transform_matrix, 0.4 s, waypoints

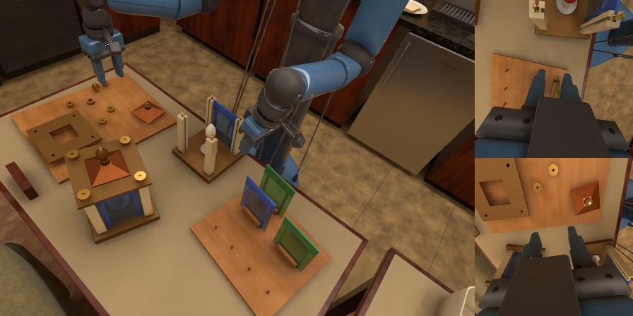R 499 -294 222, 0 0 -100, -100 1 0, 45. L 399 142 207, -3 -21 -98, -99 12 1, 28. Base. Camera 847 386 765, -55 -33 -77, -64 75 13
right matrix: -0.013 -1.000 -0.004 0.499 -1.000 0.013 0.000 -0.294 0.000 0.004 -1.000 0.222; gripper: 0.045
left matrix: -0.116 -0.993 -0.031 0.399 -0.970 0.120 -0.213 0.142 0.215 0.006 -0.977 0.207; gripper: 0.028
base: 0.000 0.000 0.000

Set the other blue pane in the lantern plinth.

right matrix: -0.013 -1.000 -0.004 0.499 -1.000 0.013 -0.001 -0.294 0.001 0.004 -1.000 0.222
left matrix: -0.164 -0.986 -0.035 0.451 -0.965 0.167 -0.203 0.232 0.206 0.000 -0.978 0.178
